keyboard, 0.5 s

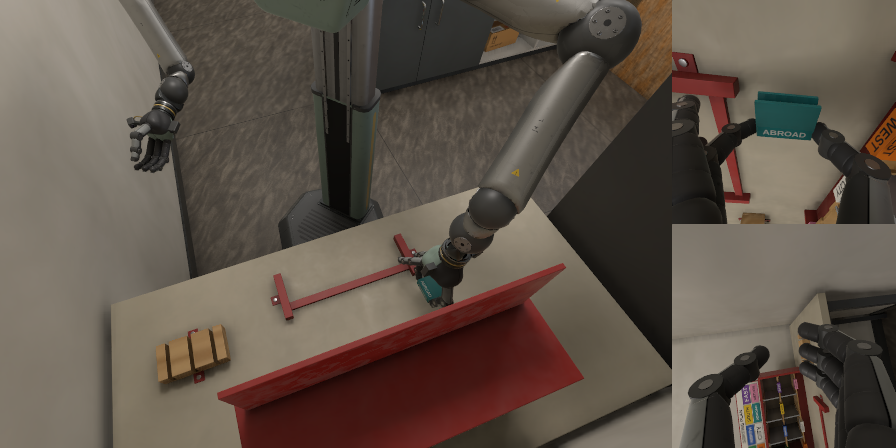R -522 683 630, -20 18 -96, 3 98 17, 30, tips 0 -24 144, 23 23 146, 0 23 147, -23 23 147. L 196 792 317, -16 98 -6, 37 0 -93, 51, tips 0 36 145, 23 -86 141, 0 -33 146, -23 -88 141. Base. Camera 858, -2 85 53, 100 2 0

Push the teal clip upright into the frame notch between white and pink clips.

L> d100 f8 w57 i1 e42 j4 x15 index 0 2 1
